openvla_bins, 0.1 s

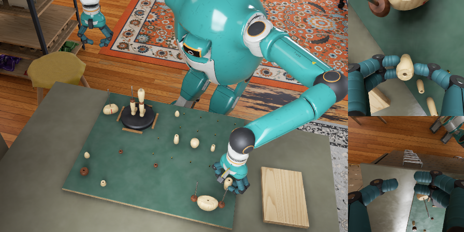R -302 -280 1291, -5 66 75, 100 7 1, 24, tips 0 -21 130, 12 20 130, -12 20 131. L 175 223 1078, -5 66 75, -73 -53 43, 18, tips 0 19 128, 12 -17 130, -12 -16 131. Base. Camera 990, 5 -66 -75

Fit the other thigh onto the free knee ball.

128 128 128 128 128 128 49 128 128 128 128 128 128 128 128 128 127 124 124 128 129 129 6 128 128 128 128 128 128 128 128 128 128 128 128
